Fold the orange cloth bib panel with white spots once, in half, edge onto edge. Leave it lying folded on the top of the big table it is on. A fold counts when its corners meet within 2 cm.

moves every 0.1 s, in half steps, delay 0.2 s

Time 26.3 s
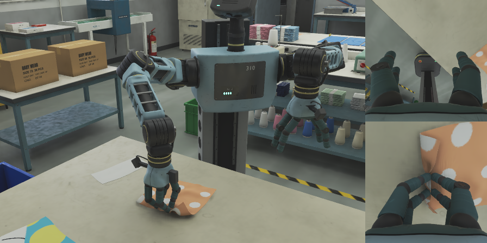C522 R485645458500600500555500584000t519502629i519517630m481517629r481502628e464568529 L579609474500600500401500485112t519566631i519434631m481434631r481566631e616565541

R517452527500486500500
R516458526500488500500
R512472520500492500500
hold
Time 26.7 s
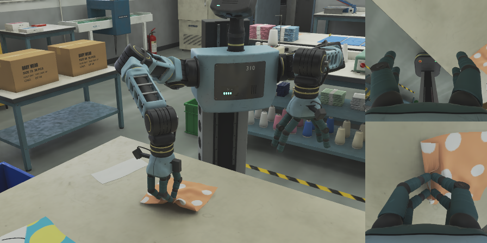C522 R487639461500600500549500587000t519502629i519516630m481517629r481502628e463563532 L579609475500600500401500485112t519566631i519434631m481434631r481566631e617565541

hold
hold
hold
hold
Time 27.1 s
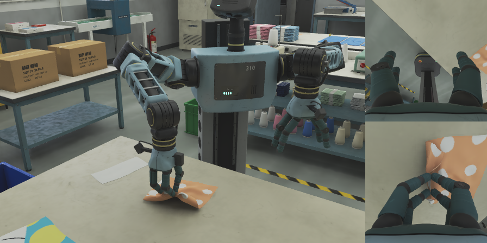C522 R488637462500600500548500588000t519502629i519516630m481517629r481502628e462562532 L579609474500600500401500485112t519566631i519434631m481434631r481566631e616565541

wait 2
R511486510500498500500
R523474521500494500500
R533466540500492500500
R541466555500490500500
R537476562500490500500
R531486561500490500500
